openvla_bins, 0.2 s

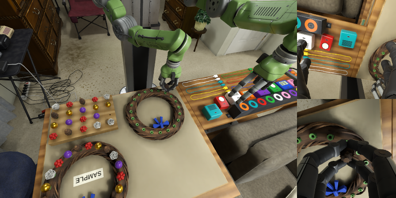R 97 -65 707, -6 59 81, 100 -2 9, 0, tips 19 -6 146, 18 8 146, -18 6 147, -18 -6 147. L 383 -32 510, -6 58 81, -88 36 -32, 126, tips 18 74 147, 18 -74 147, -18 -74 147, -18 74 147. Base. Camera 627, 6 -59 -81

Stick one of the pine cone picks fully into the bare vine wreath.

128 130 131 128 128 128 0 128 127 128 128 128 128 128 128 128 128 128 128 128 128 128 128 128 128 255 128 128 128 128 128 128 128 128 128 128 128 128 128 128 128
